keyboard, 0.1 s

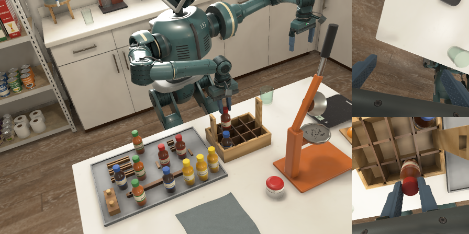R 82 811 1071, 0 100 0, -93 0 -36, 26. L 479 721 1380, 0 100 0, -86 0 -51, 110. Base. Camera 1720, -9 61 79, 99 15 0

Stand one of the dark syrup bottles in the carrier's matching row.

R> f10 x26
